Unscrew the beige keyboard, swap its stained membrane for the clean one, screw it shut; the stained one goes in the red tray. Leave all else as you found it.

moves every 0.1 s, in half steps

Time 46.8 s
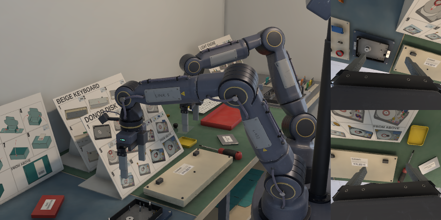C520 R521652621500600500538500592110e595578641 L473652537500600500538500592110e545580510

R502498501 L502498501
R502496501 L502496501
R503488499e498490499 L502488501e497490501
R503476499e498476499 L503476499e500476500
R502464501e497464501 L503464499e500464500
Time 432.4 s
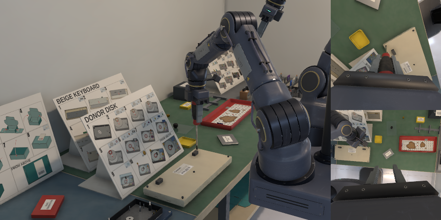C520 R586577651464592516540500591039e660527584 L527651630500600500526500404029e552553567

L501502498500622500500
L501502498500624500500e463504489
L499502497501614498500
L499502497503572499500
L501502498502528501500
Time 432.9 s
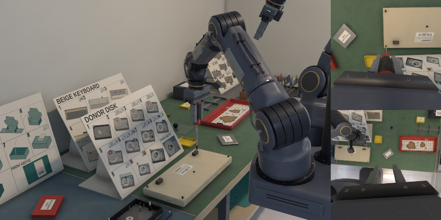C520 R586577650464592516540500591039e660527584 L527651630500600500435500424029e544553564

hold
hold
L499496497
L499490497501492498500
L499490497501450498500
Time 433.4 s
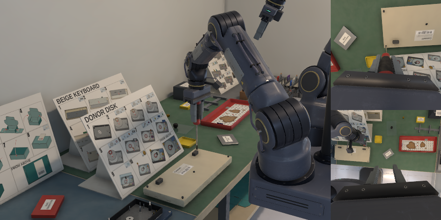C520 R586577651464592516540500591039e660527584 L527650630500600500435500424029e544553563

L499492497500404500500
L502496496500384500500e542496513
L502498496500378500500
L502498496500378500500
L500498496500378500500
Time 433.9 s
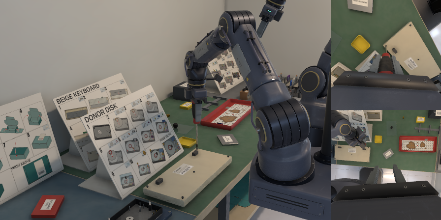C520 R586577651464592516540500591039e660527584 L527650630500600501530501405029e553552566

L500498496500380500500e538504513
L502498496500376500500
L502498496500378500500
L502498496501376498500e539510516
L502498496501380498500
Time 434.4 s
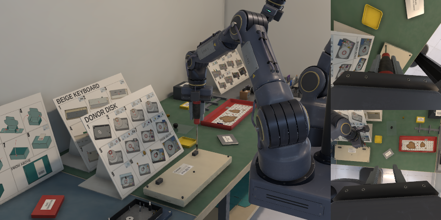C520 R586577650464592516540500591039e660527584 L527650630500600501599500484029e563554570

L501498498500378500500
L502500496500380500500
L501498498500378500500e535518514
L502498496501376498500
L501498498501380498500
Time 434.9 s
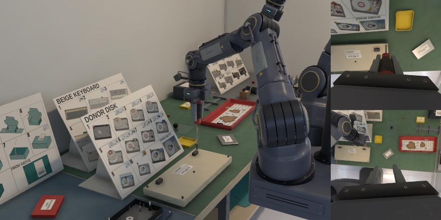C520 R586577651464592516540500591039e660527584 L528650630500600501556500583029e572558573

L501498498500380500500e531524514
L501498498500380500500
L503498499500378500500
L501498498500380500500e525524512
L499498497502380501500
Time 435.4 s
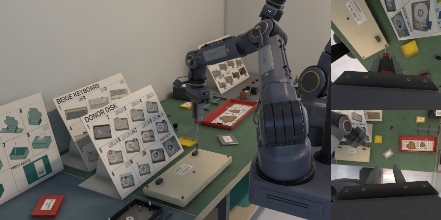C520 R586577650464592516540500591039e660527584 L528650630500600500450500587029e579564577

L499500497503388499500
L501504498501428498500
L501508498500480500500e506514507
L499506497499544502500e497502501
L501504498500596500500
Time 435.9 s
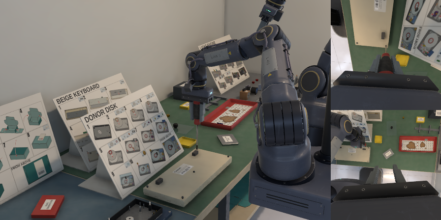C520 R586577650464592516540500591039e660527584 L528651630500600500420500560029e581567578

L500502496500620500500
L500502496502624501500e478476490
L500502496502624501500
L499502497500622500500
L499502497500622500500e470482488
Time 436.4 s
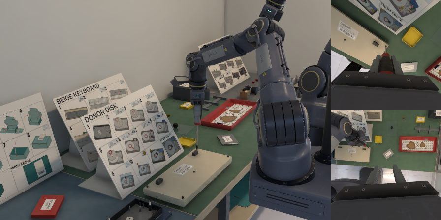C520 R586577650464592516540500591039e660527584 L528651630500600501506499600029e575560575

L499502497500624500500
L499502497500624500500
L499502497500624500500e467482487
L499502497500622500500
L499502497502624501500
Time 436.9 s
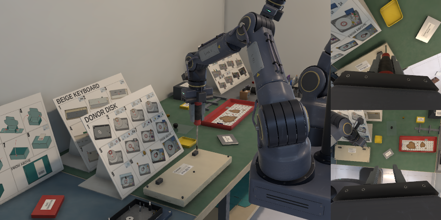C520 R586577650464592516540500591039e660527584 L527651630500600500596500527029e566556572

L499502497502624501500e465488486
L499502497500624500500
L498502499500622500500
L499502497500622500500
L499502497502622501500e466494488
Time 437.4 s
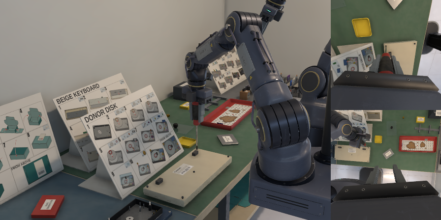C520 R586577651464592516540500591039e660527584 L527651630500600500566500425029e556553568

L501502498502622501500
L501502498500620500500
L500502500500624500500
L501502498500622500500e464502487
L501502498502612501500
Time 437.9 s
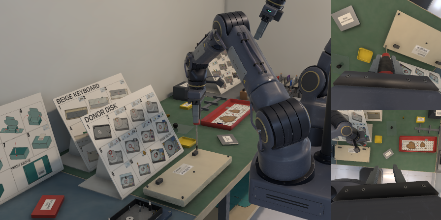C520 R586577651464592516540500591039e660527584 L527651630500600500472500404029e547553565

L501502498503576499500
hold
hold
L501502498502500501500
L501500498
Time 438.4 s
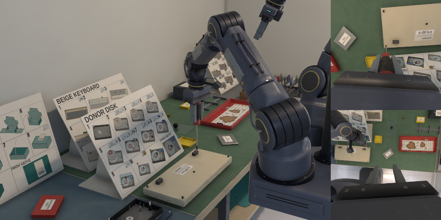C520 R586577650464592516540500591039e660527584 L527651630500600500434500425029e544553564

L501496498
L499490497500492500500
L499488497500450500500
L499492497503404499500e532494508
L502498496503382499500
